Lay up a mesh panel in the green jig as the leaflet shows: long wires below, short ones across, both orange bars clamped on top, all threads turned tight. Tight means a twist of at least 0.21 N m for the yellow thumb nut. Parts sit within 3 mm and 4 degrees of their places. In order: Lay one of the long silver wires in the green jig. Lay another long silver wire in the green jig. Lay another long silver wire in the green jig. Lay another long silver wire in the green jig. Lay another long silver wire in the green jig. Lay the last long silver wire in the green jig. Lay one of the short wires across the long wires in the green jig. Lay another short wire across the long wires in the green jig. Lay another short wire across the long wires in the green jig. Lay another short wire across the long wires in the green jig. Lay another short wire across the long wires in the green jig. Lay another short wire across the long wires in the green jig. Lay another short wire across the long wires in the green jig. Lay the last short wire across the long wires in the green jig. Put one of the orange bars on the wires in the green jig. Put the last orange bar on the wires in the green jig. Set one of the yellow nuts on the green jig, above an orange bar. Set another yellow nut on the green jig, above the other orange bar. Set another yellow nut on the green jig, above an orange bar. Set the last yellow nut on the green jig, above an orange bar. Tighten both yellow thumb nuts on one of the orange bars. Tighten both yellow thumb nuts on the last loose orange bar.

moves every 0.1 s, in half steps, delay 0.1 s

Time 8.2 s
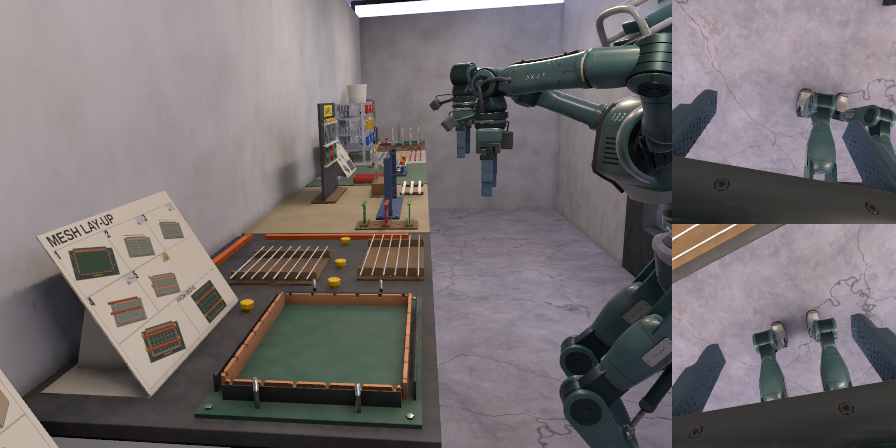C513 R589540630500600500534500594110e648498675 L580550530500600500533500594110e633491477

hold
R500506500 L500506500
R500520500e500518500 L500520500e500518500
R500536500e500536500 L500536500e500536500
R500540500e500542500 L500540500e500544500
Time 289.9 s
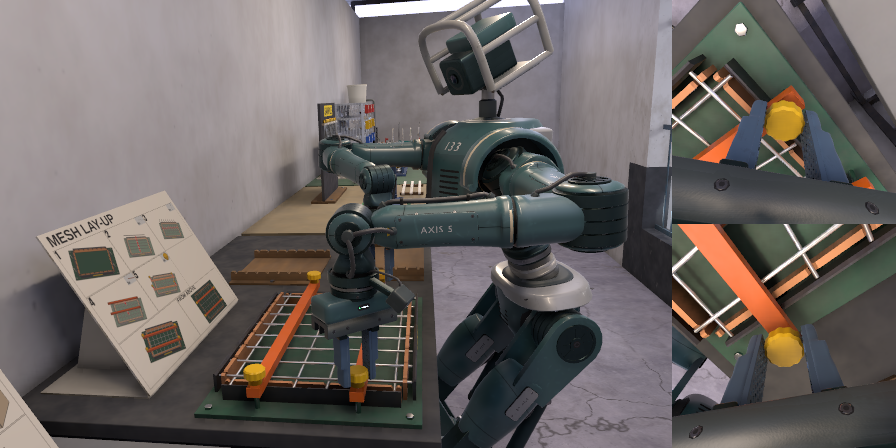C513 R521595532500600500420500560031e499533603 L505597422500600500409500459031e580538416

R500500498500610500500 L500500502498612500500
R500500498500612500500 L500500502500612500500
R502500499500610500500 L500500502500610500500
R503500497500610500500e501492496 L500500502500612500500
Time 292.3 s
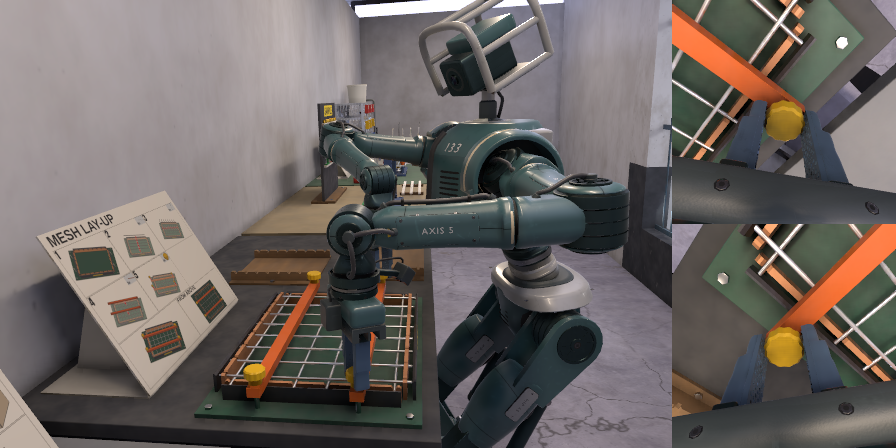C513 R521596532500600499425500433031e500524602 L505597422500600500522500402031e580538416

hold
hold
R496500499502500500512 L501500504500500498512
hold
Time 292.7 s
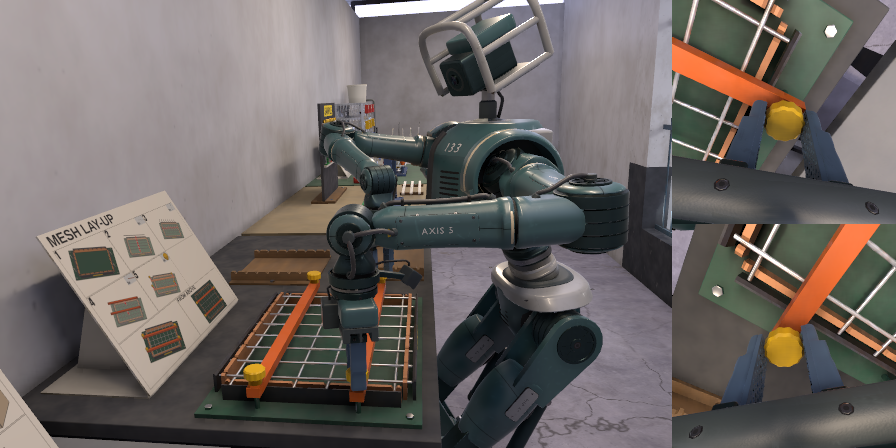C513 R521596532500600500419500442031e500524602 L505597422500600500511500401031e580538416

hold
hold
R502500500500492500500 L500500500500492500500
R502500500500454500500 L500500500500454500500
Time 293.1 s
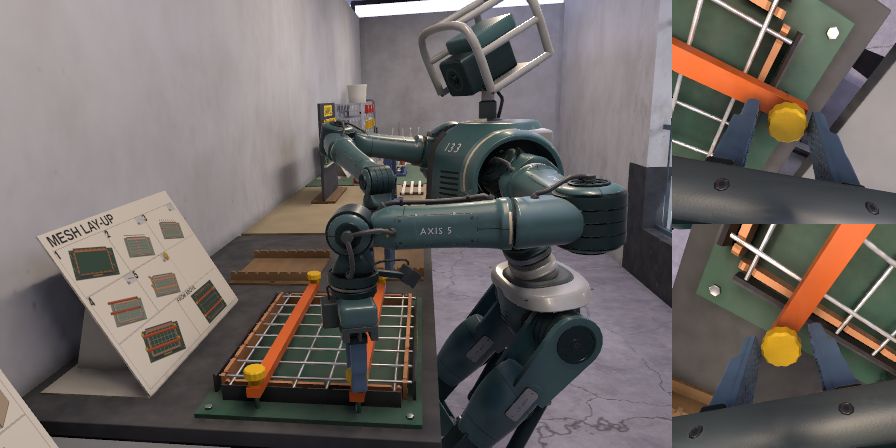C513 R521596531500600500419500441043e500524601 L505597423500600501511500401043e580539416

R500500500500414500500 L500500500500412500500
R500500500500394500500 L500500500500394500500
R500500500498390500500 L500500500500390500500
R500500500498390500500 L500500500500390500500
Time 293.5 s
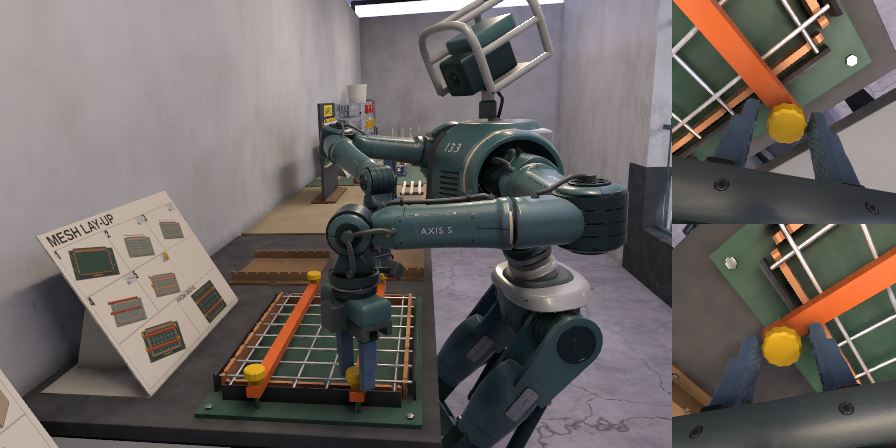C513 R521596531500600500469500405043e500526602 L505597423500600500568500426043e580538416

R500500500500390500500 L500500500500390500500
R500500500500390500500 L500500498502390500500
R500500500500390500500 L500500498502390500500
R500500500500390500500 L500500500500390500500
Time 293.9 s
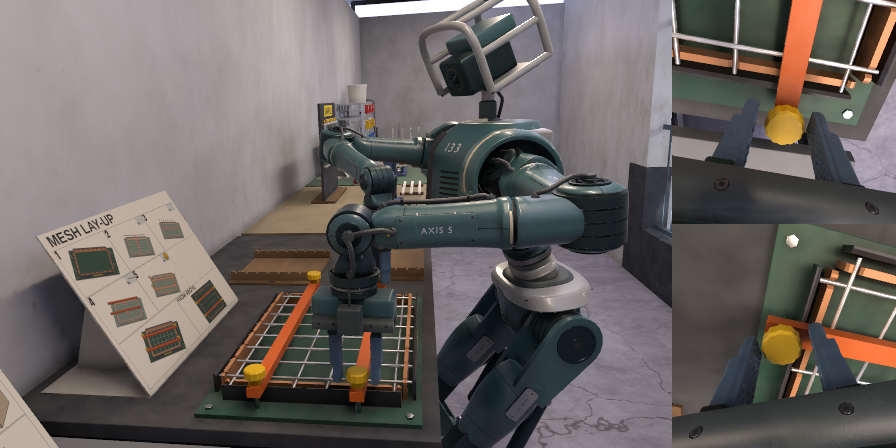C513 R521596531500600500549500413043e499528602 L505597422500600500600500501043e580538416

R500500500500390500500 L500500502500390500500
R500500500500388500500 L500500500500388500500
R500500500500390500500 L500500500502390500500
R500500500500390500500 L500500500502390500500
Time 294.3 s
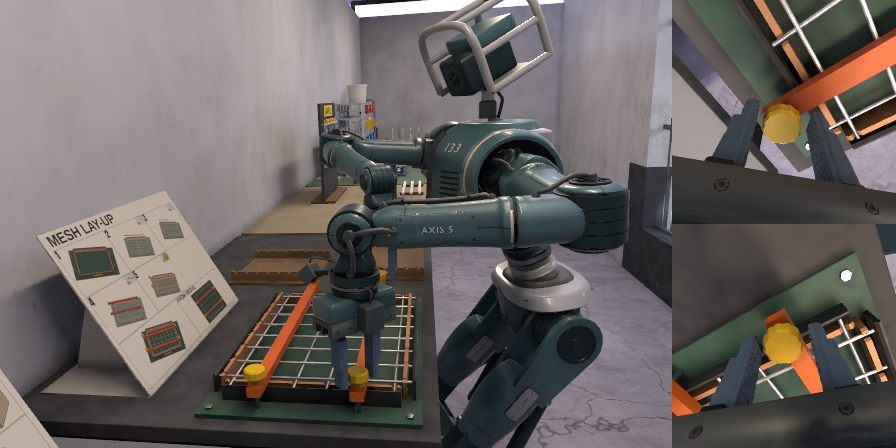C513 R521596531500600500597500476043e499530602 L505597423500600499568501573043e580538416

R500500500500390500500 L500500500500390500500
R500500500499390498500 L500500500500390500500
R500500500500390498500 L500500500502388500500
R500500500500390500500 L500500500502388500500
